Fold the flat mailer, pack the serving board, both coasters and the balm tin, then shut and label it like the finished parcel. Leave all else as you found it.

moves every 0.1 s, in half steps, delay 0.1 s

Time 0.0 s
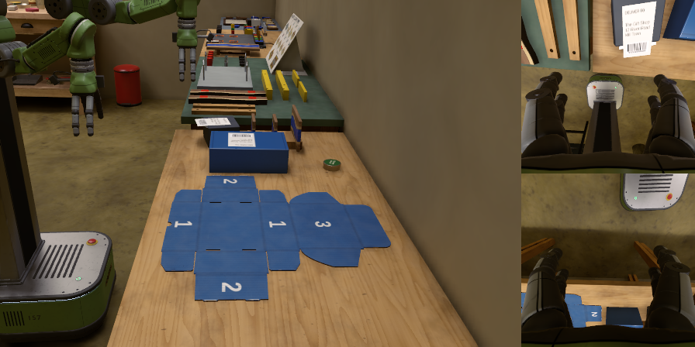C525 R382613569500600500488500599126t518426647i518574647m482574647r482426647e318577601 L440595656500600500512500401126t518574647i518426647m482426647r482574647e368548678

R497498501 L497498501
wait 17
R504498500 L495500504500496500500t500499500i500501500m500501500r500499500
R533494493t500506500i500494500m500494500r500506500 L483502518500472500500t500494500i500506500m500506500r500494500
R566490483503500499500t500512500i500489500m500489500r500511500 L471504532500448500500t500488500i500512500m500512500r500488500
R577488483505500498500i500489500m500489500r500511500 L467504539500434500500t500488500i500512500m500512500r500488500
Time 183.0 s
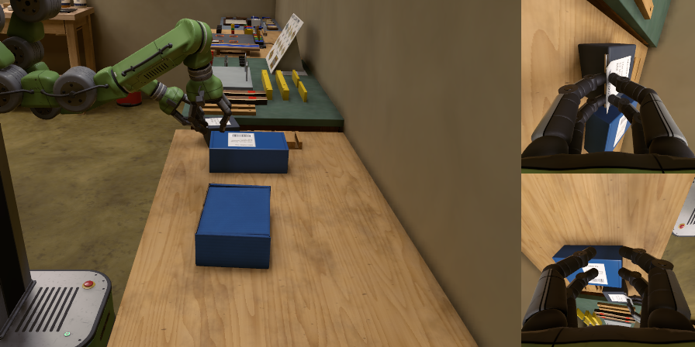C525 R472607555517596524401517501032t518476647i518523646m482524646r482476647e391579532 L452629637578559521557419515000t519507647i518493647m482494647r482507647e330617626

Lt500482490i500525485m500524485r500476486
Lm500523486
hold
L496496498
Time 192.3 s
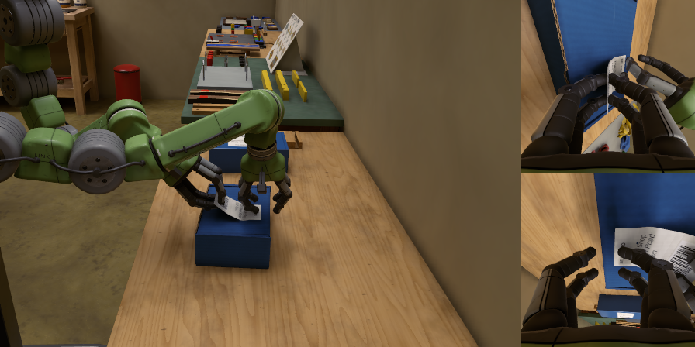C525 R508626484509595531400508502030t518476647i518522645m482524646r482476647e431587445 L482623481575567499567425499000t519505646i518495646m482495646r482506645e379614523

Ri500507505
hold
Ri500508505 Lt500484490i500523486m500521487r500479487
Ri500509505 Lt500485490i500522487m500520488r500480488
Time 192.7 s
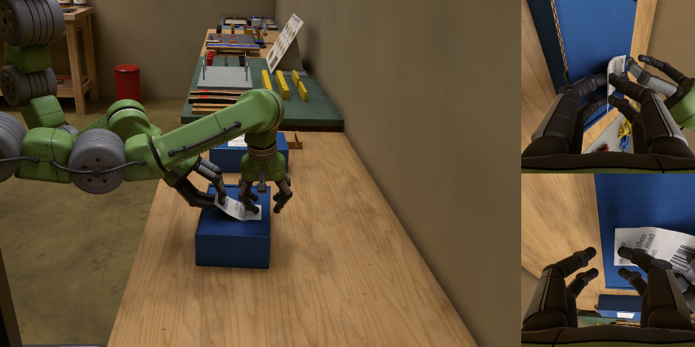C525 R508626484509595531400509502030t518476647i518522646m482524646r482476647e431587445 L482623481575566499566425499000t519505646i518495646m482495646r482506645e379614523

Lt500494496i500510495m500509495r500491495
Ri500510504 Lt500502500i500497500m500498500r500502500
Lt500503500i500496500m500496500r500503500
Ri500511504 Lt500504500i500495500m500496500r500504500
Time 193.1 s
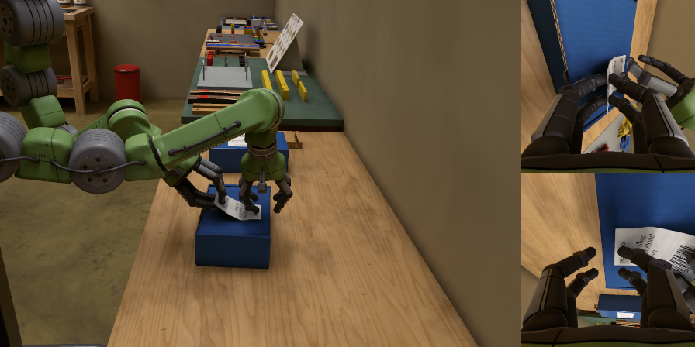C525 R508626484509595531400509502030t518476647i518522646m482524646r482476647e432587445 L482623481575566499566425499000t519507646i518494645m482494646r482507645e379614523

Lt500504500i500495501m500497500
Ri500511504 Lt500504500m500497500r500504500
Lt500505501i500494501m500495501r500504501
Ri500512504
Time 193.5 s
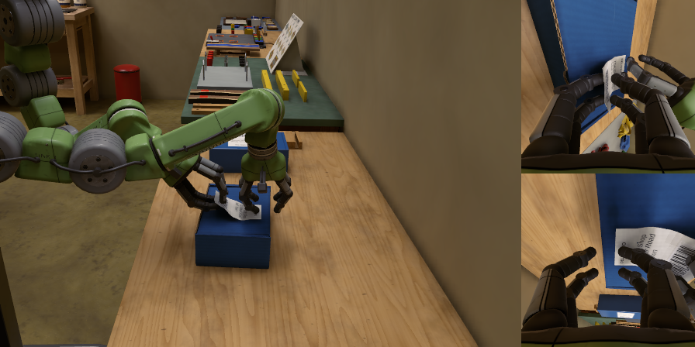C525 R508626484509595531400509501031t518476647i518522646m482524646r482476647e432587445 L482623481575566499566425499007t519512646i518489646m482490646r482511645e379614523

L495500502500500504500t500503501i500494501m500495501r500504501
Ri500513504 L483498502501500512500i500496500
L474496502502500517500m500498500
L467496503501500519500
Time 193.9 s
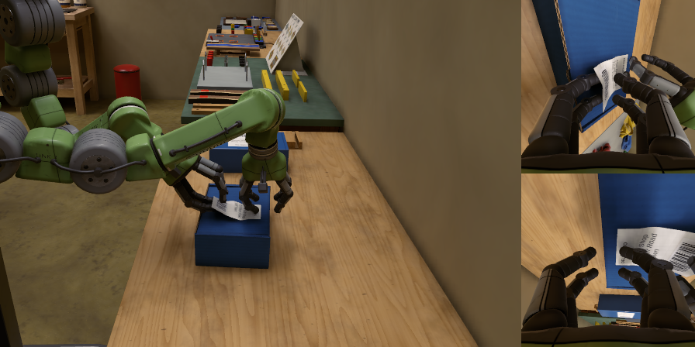C525 R509626484508594532400508502034t518476647i518526647m482524646r482476647e432587445 L481623481571570499570429499016t519515647i518484648m482485647r482515646e380614523

Ri500508503 L460492503499498518500i500499498m500501500r500499500
Ri500504503 L451488503500498516500r500499500
Ri500501503 L456490501501498512500i500498499
Ri500501503 L475494500
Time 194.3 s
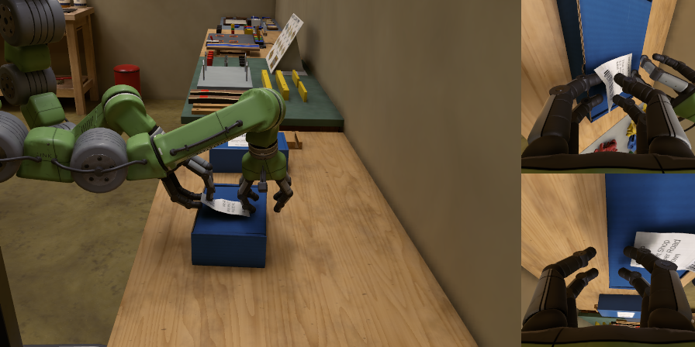C525 R508626484508595532400508502038t518476647i518530647m482524646r482476647e432587445 L474622481564577499577436499015t519515647i518484646m482485647r482515646e380612522

Ri500501503
Ri500501503 L502502501501500503500i500501500
Ri500501503
Ri500500502
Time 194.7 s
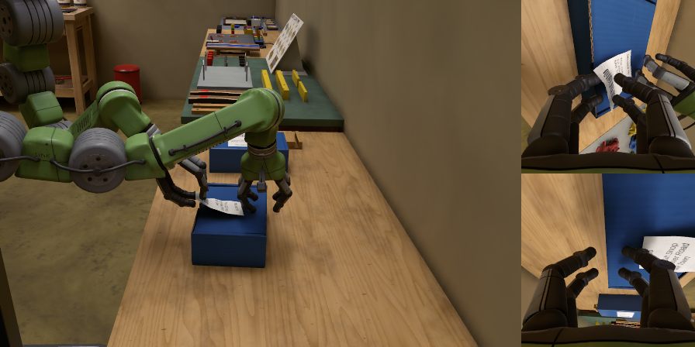C525 R508626484508595532400508502036t518476647i518528647m482524646r482476647e432587445 L470622481562578499578438499016t519515647i518483646m482485647r482515646e379611523

Ri500499502 Li500501501
L503500499
Ri500498502
L505502498i500501500
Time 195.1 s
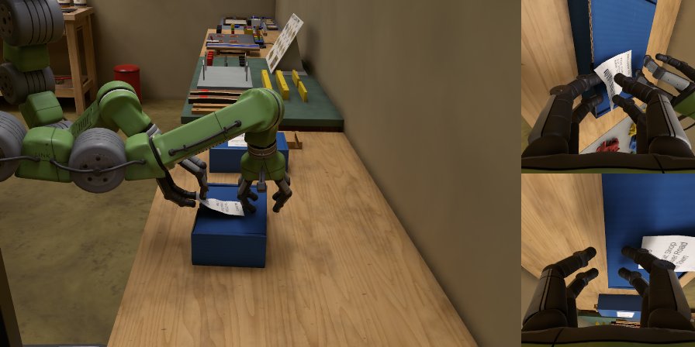C525 R508626484508595532400508502036t518476647i518527647m482524646r482476647e432587445 L470622481562579499579438499015t519515647i518484647m482485647r482515646e379611522

Ri500497502
L505502498
Ri500496502
Ri500495501
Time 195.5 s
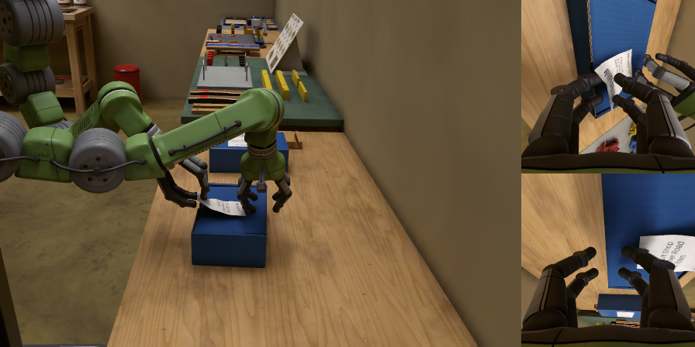C525 R508626484508595532400508502035t518476647i518527647m482524646r482476647e432587445 L471622481562579499579438499014t519515647i518485647m482485647r482515646e380611522

hold
R501516498497500496500i500494501 L503502504499500497500
R498502499491500495500 L504502509499500493500
R498490499487500495500 L503502511499500493500
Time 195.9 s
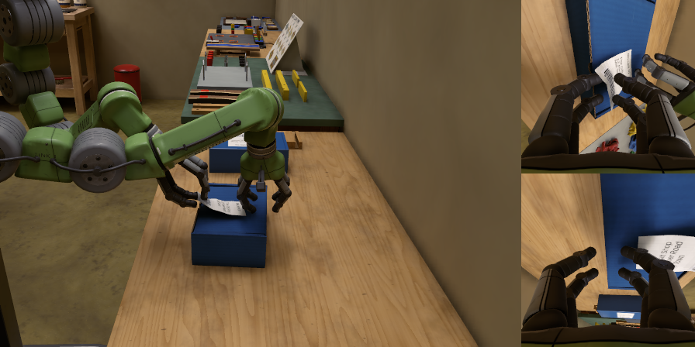C525 R508626484508595531400508502034t518476647i518526647m482524646r482476647e432587445 L471622481562578499578438499014t519515647i518485647m482485647r482515646e379611522

R497480501487500495500i500495500 L501502510499500493500
R496476500490500497500i500500499 L498500508499498493500
R492482498492500498500i500502499
R494490499492500498500i500503499 L499500502500500496500
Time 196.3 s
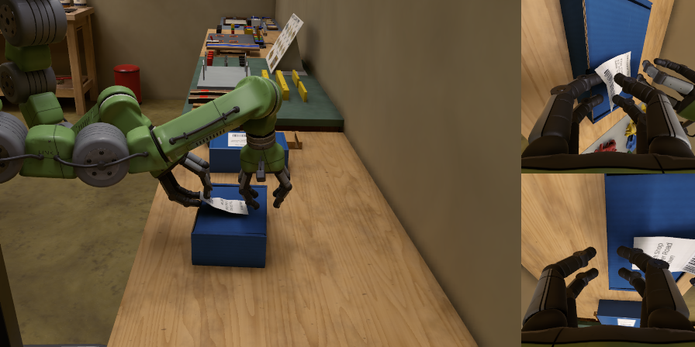C525 R508623484510597522400510501029t518476647i518521648m482524646r482476647e431585447 L472622483566575499575434500014t519515647i518485647m482485647r482515646e376612525

R498494499492500498500 L505502503500500496500
R501496498491500500500 L510502503501500494500
R502496496488500501500 L511502501501500494500
R499498497486502501500 L513502500500500491500
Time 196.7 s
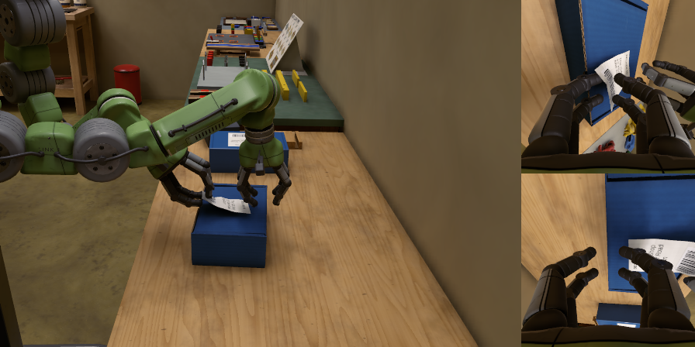C525 R508622483511598517401511501032t518476647i518523647m482524646r482476647e431583449 L473622484569573500573431499014t519515647i518485647m482485647r482515646e376613525

R499496497484502500500 L516502500499500488500i500501499
R498498495482502499500 L518502496499500488500
R498500495484502500500 L518502492499500488500i500500499
R499500497489502499500 L512502491499500490500
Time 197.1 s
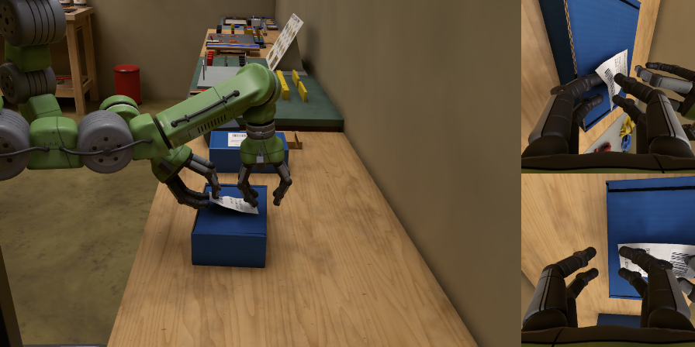C525 R508622482511599505401510501032t518476647i518524647m482524646r482476647e432580452 L477623484574568500568426499013t519515647i518486646m482485647r482515646e375614526

R498500499494500499500 L506502494i500499500
L501500498
L498500499501500498500i500499501
hold
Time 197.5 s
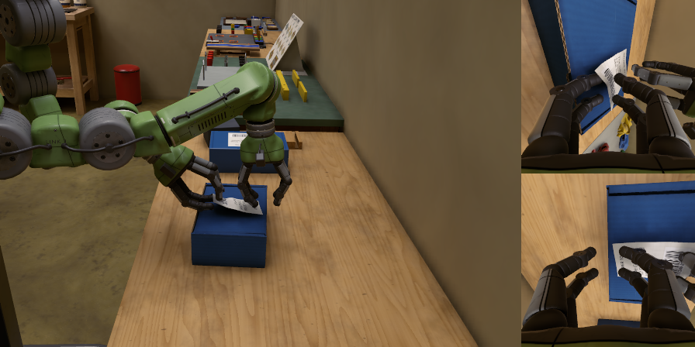C525 R508622482511599500401511501032t518476647i518524647m482524646r482476647e432579453 L479623483576565499565424500014t519515647i518485646m482485647r482515646e375615526

hold
hold
hold
L497498501i500501500
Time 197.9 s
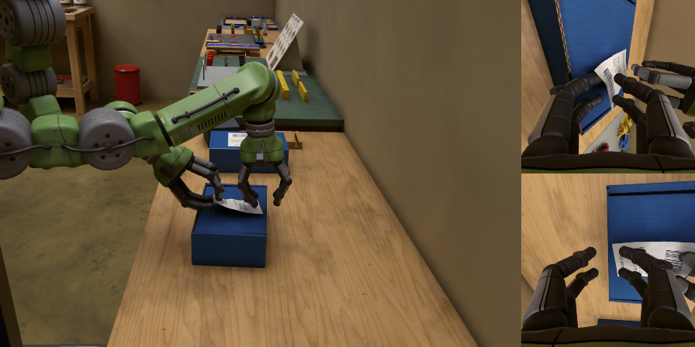C525 R508622482511599500401511501032t518476647i518524647m482524646r482476647e432580453 L479623483577564499564423500015t519515647i518484647m482485647r482515646e375615526

L495498502
hold
hold
L498498499
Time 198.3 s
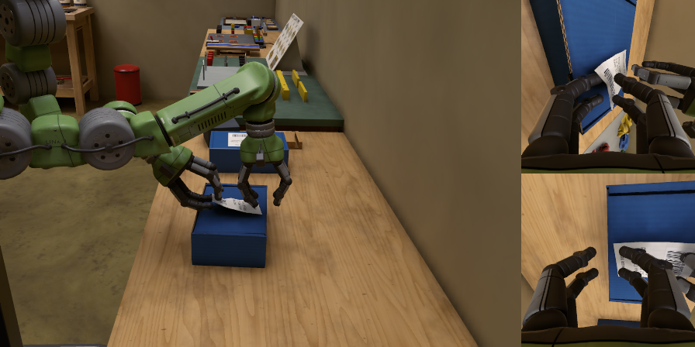C525 R508622482511599500401511501032t518476647i518524647m482524646r482476647e432580453 L479623483577564499564423500014t519515647i518485647m482485647r482515646e375615526

hold
R498500499 L496498498500502500500
R496504498 L495498497500510500500
R497508496 L494498499500516500500
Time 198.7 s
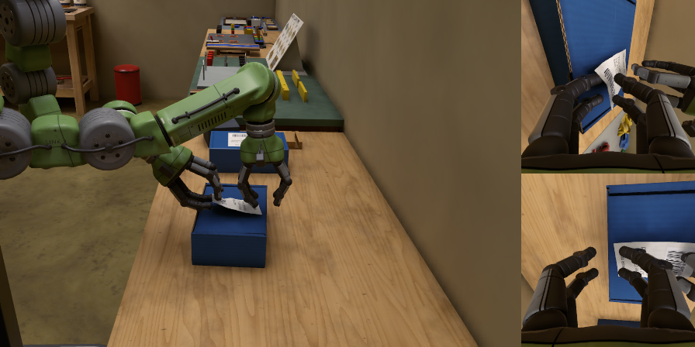C525 R508622482511599500401511501032t518476647i518524647m482524646r482476647e432580453 L478623482577564498564423499014t519515647i518485647m482485647r482515646e375615526

R496510498 L494500499500518500500
R496510498 L494500499500516500500
L495500497500512500500
R498502499
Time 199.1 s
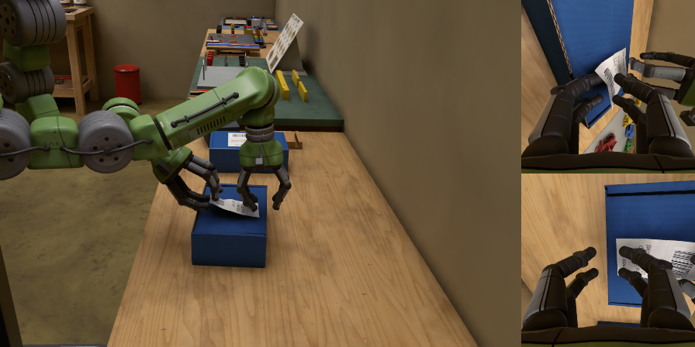C525 R508624481511599500401511501032t518476647i518524647m482524646r482476647e432581453 L478623482576564489564423491014t519515647i518485647m482485647r482515646e372615528

hold
L497498501
hold
hold
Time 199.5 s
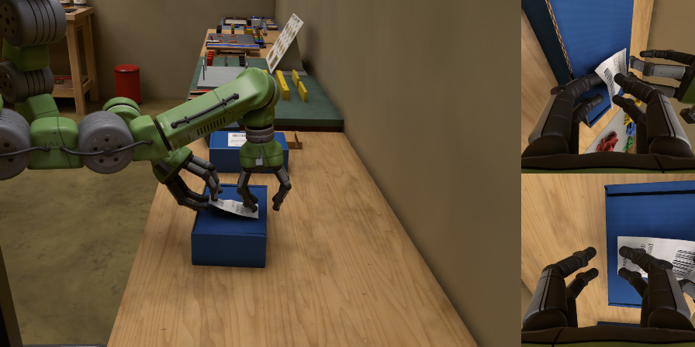C525 R508624481511599500401511501032t518476647i518524647m482524646r482476647e432581453 L477623482576564488564423490014t519515647i518485647m482485647r482515646e372615528

R498510499501500503500
R498522499
R498522499
R498516499
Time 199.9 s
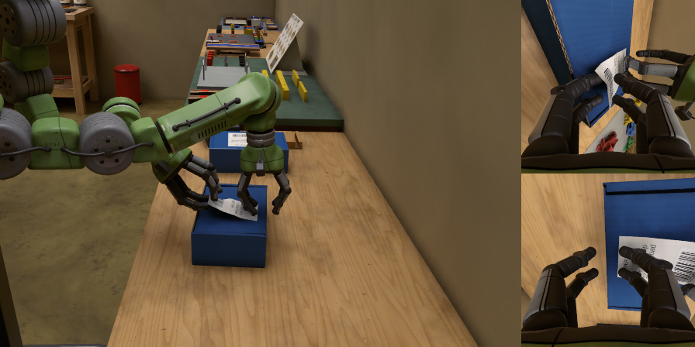C525 R508627481509600500400509501032t518476647i518524647m482524646r482476647e432582453 L477623482576564488564423490014t519515647i518485647m482485647r482515646e372615528

R496514500
R496516500
R496504500m500501501
R493492501i500502502
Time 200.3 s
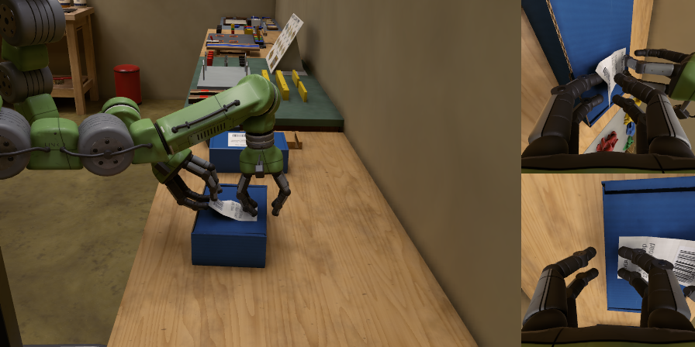C525 R507628481510600500400510501031t518476647i518522646m482523646r482476647e432582453 L477623482576564488563423490014t519515647i518485647m482485647r482515646e372615528

R493488501
R492488502
R489492503i500500499 L496498498i500499500
R484496505
